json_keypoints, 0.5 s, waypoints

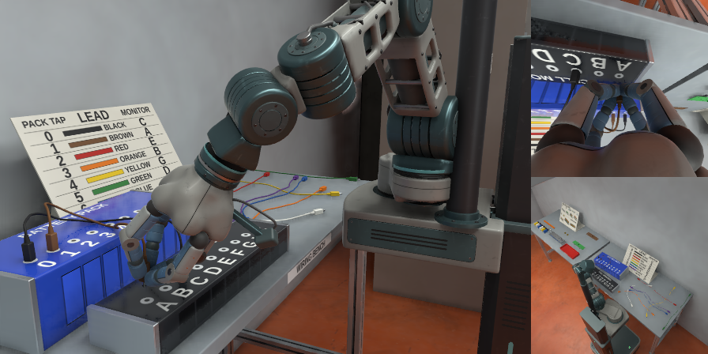R 277 598 102, 55 13 -82, 41 82 40, 6, tips 0 -8 157, 9 0 157, 0 17 156, -17 0 156. Base. Camera -119 1043 360, 45 -87 -23, -89 -46 -1
{"arm": {"points": [210.8, 582.8, 200.4, 271.8, 587.5, 96.4, 282.3, 608.5, 106.7], "thumb": [0.0, -7.6, 156.6], "index": [9.2, 0.0, 156.8], "middle": [0.0, 17.0, 155.7], "ring": [-17.0, 0.0, 155.7]}, "base": [0.0, 0.0, 0.000]}

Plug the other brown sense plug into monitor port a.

{"arm": {"points": [210.6, 582.3, 189.7, 270.3, 588.5, 85.3, 278.7, 604.9, 93.0], "thumb": [0.0, 13.2, 142.7], "index": [-21.7, 0.0, 133.8], "middle": [0.0, -10.9, 137.8], "ring": [11.9, 0.0, 135.9]}}
